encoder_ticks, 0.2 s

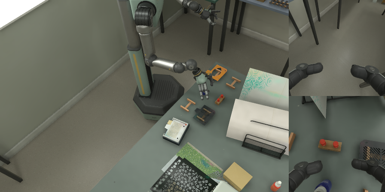R joints -2 5 31 112 -40 -70 120, 539 -442 921, 60 -19 -78, -28 -96 1, 45, tips 0 -32 129, 23 98 133, 0 31 131, -23 97 134. L joints -6 52 -30 128 8 -52 138, 532 245 963, 82 -6 -57, -8 -100 -1, 43, tips 0 31 129, 23 -102 129, 0 -30 131, -23 -102 129. Torso joints 830. Base. Camera 531 -1508 2293, -26 55 -80, 96 23 -15
2031,2106,2399,3325,1595,1248,3409,45,0,-32,129,23,98,133,0,31,131,-23,97,134,1979,2641,1702,3501,2142,1460,3614,43,0,31,129,23,-102,129,0,-30,131,-23,-102,129,830,0,0,2048

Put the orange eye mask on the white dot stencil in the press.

2000,2074,2363,3407,1616,1231,3416,46,0,-32,129,23,102,129,0,31,131,-23,101,131,1978,2641,1702,3502,2143,1459,3613,43,0,32,129,23,-102,129,0,-30,131,-23,-102,129,830,0,0,2048
